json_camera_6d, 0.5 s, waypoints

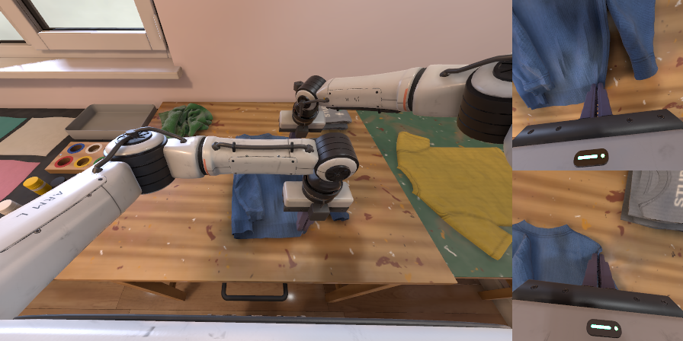R 135 -100 687, 0 33 94, 100 1 -1, 4. L 122 144 490, 0 64 77, 100 1 -1, 3. Base. Camera 1305, 0 -64 -77
{"right": {"position": [0.135, -0.100, 0.687], "rotation": [0.013, -0.944, 0.329, 1.000, 0.011, -0.008], "gripper": 0.004}, "left": {"position": [0.122, 0.144, 0.490], "rotation": [0.010, -0.769, 0.640, 1.000, 0.005, -0.009], "gripper": 0.003}, "base": [0.000, 0.000, 0.000]}

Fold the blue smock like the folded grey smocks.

{"right": {"position": [0.129, -0.112, 0.672], "rotation": [0.012, -0.943, 0.333, 1.000, 0.010, -0.007], "gripper": 0.001}, "left": {"position": [0.117, 0.133, 0.477], "rotation": [0.010, -0.768, 0.641, 1.000, 0.007, -0.006], "gripper": 0.003}, "base": [0.000, 0.000, 0.000]}
